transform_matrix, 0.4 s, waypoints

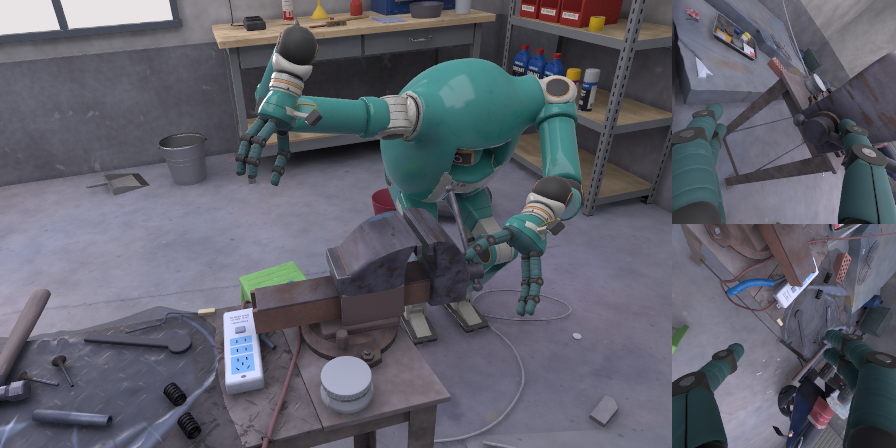R 473 -635 922, 36 -42 -83, 67 -50 55, 90, tips 0 -54 145, 12 53 147, -12 53 147. L 684 -263 739, 52 -78 -35, -45 -60 67, 126, tips 0 72 147, 12 -74 147, -12 -74 147. Camera 1288 -708 1283, -84 21 -51, 27 96 -5
right matrix: 0.646 0.671 0.363 0.473 0.756 -0.499 -0.424 -0.635 -0.104 0.548 -0.830 0.922; gripper: 0.090; thumb: 0.000 -0.054 0.145; index: 0.012 0.053 0.147; middle: -0.012 0.053 0.147
left matrix: 0.731 -0.448 0.515 0.684 0.185 -0.596 -0.781 -0.263 0.657 0.666 -0.353 0.739; gripper: 0.126; thumb: 0.000 0.072 0.147; index: 0.012 -0.074 0.147; middle: -0.012 -0.074 0.147

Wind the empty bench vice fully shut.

right matrix: 0.646 0.672 0.362 0.473 0.756 -0.499 -0.424 -0.635 -0.104 0.548 -0.830 0.921; index: 0.012 0.053 0.146; middle: -0.012 0.053 0.146
left matrix: 0.732 -0.448 0.513 0.677 0.184 -0.595 -0.782 -0.265 0.655 0.668 -0.353 0.678; thumb: 0.000 0.080 0.143
